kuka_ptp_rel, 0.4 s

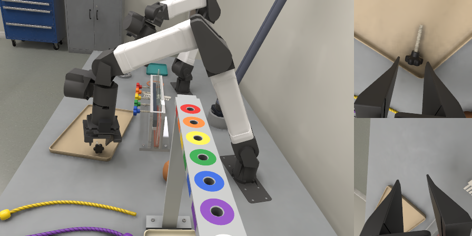R joints 18 -22 129 50 99 -94, 339 -286 126, 44 -3 -90, -85 -34 -40, 42. L joints 18 27 89 59 93 110, 452 137 41, 10 3 -99, -99 -4 -10, 41. Camera 471 832 510, -29 -83 -48, -96 28 11

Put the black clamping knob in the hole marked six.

R: GRIP(42.2)
L: PTP_REL {A1 -0.18, A2 0.58, A3 3.36, A4 -4.10, A5 0.01, A6 0.31}
